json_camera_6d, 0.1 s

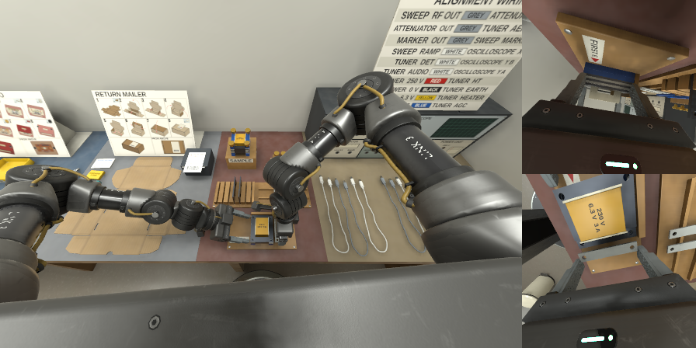R 68 189 613, 0 59 81, 0 -81 59, 95. L -54 195 625, 81 35 48, 1 -81 59, 78. Base. Head -4 54. Camera 669, 0 -59 -81
{"right": {"position": [0.068, 0.189, 0.613], "rotation": [-1.000, -0.003, 0.000, 0.003, -0.811, 0.586], "gripper": 0.095}, "left": {"position": [-0.054, 0.195, 0.625], "rotation": [-0.592, 0.470, 0.655, 0.005, -0.810, 0.587], "gripper": 0.078}, "base": [0.000, 0.000, 0.000], "head": [-0.077, 0.944]}

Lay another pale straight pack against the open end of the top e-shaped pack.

{"right": {"position": [0.068, 0.189, 0.612], "rotation": [-1.000, -0.003, -0.001, 0.002, -0.811, 0.585], "gripper": 0.084}, "left": {"position": [-0.056, 0.195, 0.625], "rotation": [-0.591, 0.471, 0.655, 0.006, -0.810, 0.587], "gripper": 0.078}, "base": [0.000, 0.000, 0.000], "head": [-0.077, 0.944]}
